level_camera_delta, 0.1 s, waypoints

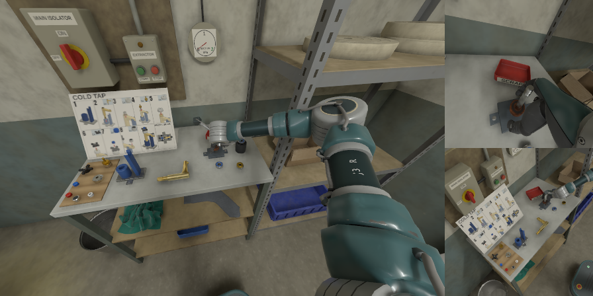R -35 481 544, -30 94 15, 46 0 89, 57, tips 15 11 124, 24 83 126, 6 83 125, -10 40 66, -21 39 60. Camera 524, 0 67 74, 100 0 0

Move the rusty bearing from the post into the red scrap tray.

R500499500500500500490t500505500i500495500m500495500r500500500l500500500
